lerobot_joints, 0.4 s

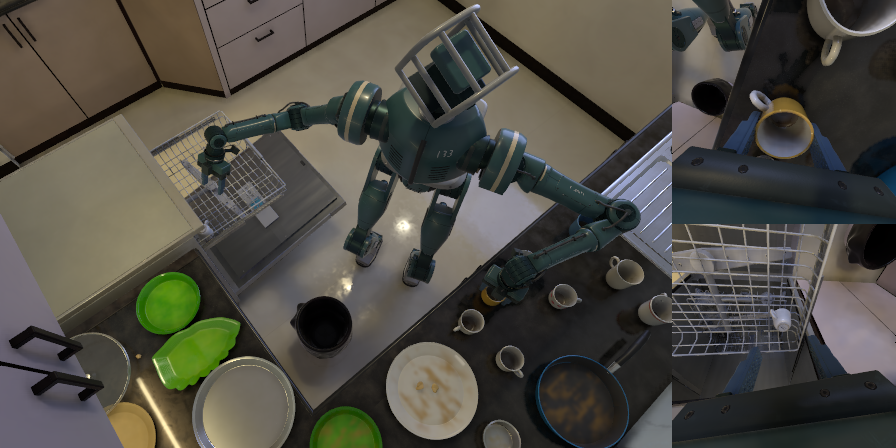R joints -20 44 49 85 57 -80 -28, 302 -663 795, 43 -6 -90, 18 98 1, 64. L joints 44 86 -53 130 82 -85 30, 317 349 888, 1 0 -100, 22 98 0, 63. Torso joints 365. Base. Camera 851 72 2158, -39 -18 -90, -41 91 0
{"right_j1.pos": -19.7, "right_j2.pos": 43.7, "right_j3.pos": 49.3, "right_j4.pos": 84.6, "right_j5.pos": 56.7, "right_j6.pos": -79.8, "right_j7.pos": -28.1, "right_grip.pos": 58, "left_j1.pos": 44.0, "left_j2.pos": 86.5, "left_j3.pos": -52.6, "left_j4.pos": 129.9, "left_j5.pos": 82.1, "left_j6.pos": -84.9, "left_j7.pos": 30.1, "left_grip.pos": 57, "t1.pos": 365.5, "forward.pos": 0.0, "left.pos": 0.0, "turn_left.pos": 0.0}

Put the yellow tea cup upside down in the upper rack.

{"right_j1.pos": -19.8, "right_j2.pos": 35.7, "right_j3.pos": 51.6, "right_j4.pos": 94.9, "right_j5.pos": 66.3, "right_j6.pos": -77.3, "right_j7.pos": -38.2, "right_grip.pos": 76, "left_j1.pos": 50.4, "left_j2.pos": 86.3, "left_j3.pos": -46.0, "left_j4.pos": 130.6, "left_j5.pos": 90.6, "left_j6.pos": -94.6, "left_j7.pos": 30.6, "left_grip.pos": 48, "t1.pos": 365.5, "forward.pos": -0.1, "left.pos": 0.0, "turn_left.pos": 0.0}
